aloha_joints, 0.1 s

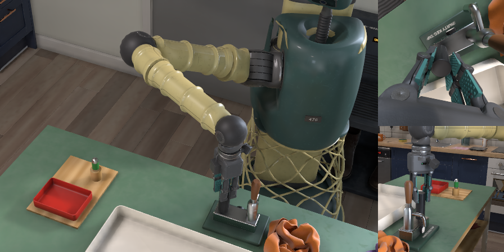R joints 135 53 57 103 116 90 105, 698 -324 995, 0 0 -100, 89 45 0, 29. Torso joints 439. Camera 1939 -403 2323, -75 -2 -66, -6 100 4
[2.358, 0.933, 1.003, 1.799, 2.022, 1.573, 1.839, 0.26, 0.439]

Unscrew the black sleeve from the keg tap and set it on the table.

[2.320, 0.951, 1.055, 1.800, 2.006, 1.593, 1.390, 0.00, 0.439]
